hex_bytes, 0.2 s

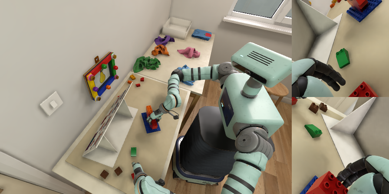R 98 781 457, 0 100 0, -97 0 -24, 25, tips 13 21 104, 18 58 105, 3 59 105. L 11 808 172, 0 100 0, 42 0 -91, 42, tips 13 -12 104, 18 -66 105, 3 -66 105. Base. Camera 868, 5 76 65, 100 -6 0

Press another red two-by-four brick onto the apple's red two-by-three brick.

80B8017D5800800800DE07D96F68798088A483E7FD85081D8008008008008008007BC800800800800800800800800800800800800
